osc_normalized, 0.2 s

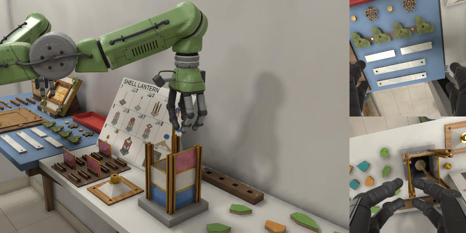R 589 -338 266, 1 0 -100, -9 100 0, 12, tips 18 -14 147, 18 14 147, -18 14 147, -18 -14 147. L 359 400 224, 0 0 -100, 0 -100 0, 126, tips 18 74 147, 18 -74 147, -18 -74 147, -18 74 147. Base. Camera 158 -1080 561, 45 84 -30, 88 -47 1

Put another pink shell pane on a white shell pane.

[-0.078, 0.184, 0.190, -0.002, -0.004, -0.194, 0.81, 0.000, 0.000, 0.000, 0.000, 0.000, 0.000, 0.000, 0.000, 0.000, 0.000, 0.000, 0.000, 0.000, 0.000, 0.000, 0.000, 0.000, 0.000, -1.00, 0.000, 0.000, 0.000, 0.000, 0.000, 0.000, 0.000, 0.000, 0.000, 0.000, 0.000, 0.000, 0.000, 0.000, 0.000]
